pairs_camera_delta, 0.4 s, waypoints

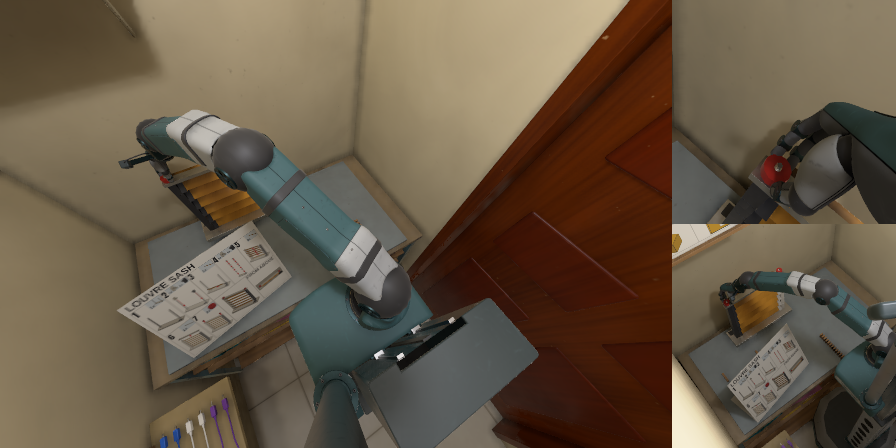R -556 -153 732, -20 63 75, -63 -67 39, 19, tips 7 32 122, 24 67 125, 3 65 125. Base. Camera 1695, 0 -51 -86

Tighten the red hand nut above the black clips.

position x=-1 y=+0 z=-1 rotation rx=+4.0 ry=+0.0 rz=-9.1 grip=+20 thumb thumb_x=+5 thumb_y=-14 thumb_z=+1 index index_x=-1 index_y=+11 index_z=+0 middle middle_x=+1 middle_y=+12 middle_z=+0 | base forward=+0 left=+0 turn_left=+0.0
